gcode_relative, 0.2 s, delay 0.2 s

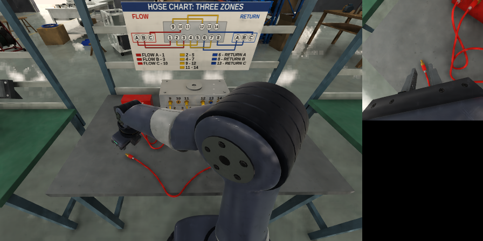R 389 375 105, 22 35 -91, 84 -53 0, 32. Base. Head 0 44. Camera 23 154 585, 72 0 -69, 0 -100 0

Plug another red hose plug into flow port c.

G91 G1 X0.0 Y1.0 Z-7.3 A0.9 B-0.7 C0.0 S32.0
